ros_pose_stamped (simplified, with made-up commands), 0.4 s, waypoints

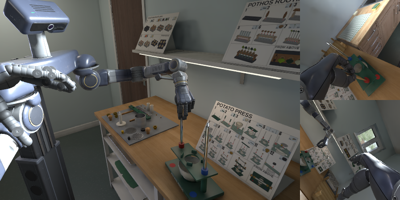R 319 -359 540, 67 23 -71, 36 73 58, 96, tips 15 -12 123, 21 106 124, 4 106 125, -13 107 122, -28 104 102. L 547 152 284, -1 1 -100, -31 95 1, 4, tips 20 -37 124, 23 -52 124, 6 -59 125, -10 -41 58, -22 -41 53. Base. Camera 569 -629 675, -19 91 -37, 98 18 -6
right_pose: {position: {x: 0.3195, y: -0.3587, z: 0.5397}, orientation: {x: 0.283, y: 0.879, z: 0.230, w: 0.306}}
right_gripper: {position: 0.0960}
right_thumb: {thumb_x: 0.0149, thumb_y: -0.0120, thumb_z: 0.1231}
right_index: {index_x: 0.0211, index_y: 0.1057, index_z: 0.1242}
right_middle: {middle_x: 0.0040, middle_y: 0.1063, middle_z: 0.1253}
right_ring: {ring_x: -0.0125, ring_y: 0.1067, ring_z: 0.1216}
right_little: {little_x: -0.0281, little_y: 0.1044, little_z: 0.1022}
left_pose: {position: {x: 0.5465, y: 0.1520, z: 0.2839}, orientation: {x: 0.155, y: -0.988, z: -0.006, w: 0.003}}
left_gripper: {position: 0.0037}
left_thumb: {thumb_x: 0.0197, thumb_y: -0.0368, thumb_z: 0.1242}
left_index: {index_x: 0.0233, index_y: -0.0519, index_z: 0.1242}
left_middle: {middle_x: 0.0060, middle_y: -0.0591, middle_z: 0.1254}
left_ring: {ring_x: -0.0097, ring_y: -0.0412, ring_z: 0.0578}
left_little: {little_x: -0.0219, little_y: -0.0408, little_z: 0.0526}
base: {forward: 0.0000, left: 0.0000, turn_left: 0.000}

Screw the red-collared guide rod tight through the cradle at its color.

right_pose: {position: {x: 0.3201, y: -0.3592, z: 0.5397}, orientation: {x: 0.284, y: 0.880, z: 0.228, w: 0.306}}
left_pose: {position: {x: 0.5481, y: 0.1506, z: 0.2842}, orientation: {x: 0.501, y: -0.865, z: 0.000, w: 0.002}}
left_gripper: {position: 0.0081}
left_thumb: {thumb_x: 0.0191, thumb_y: -0.0356, thumb_z: 0.1241}
left_index: {index_x: 0.0233, index_y: -0.0557, index_z: 0.1242}
left_middle: {middle_x: 0.0053, middle_y: -0.0602, middle_z: 0.1255}
left_ring: {ring_x: -0.0099, ring_y: -0.0412, ring_z: 0.0573}
left_little: {little_x: -0.0216, little_y: -0.0408, little_z: 0.0527}
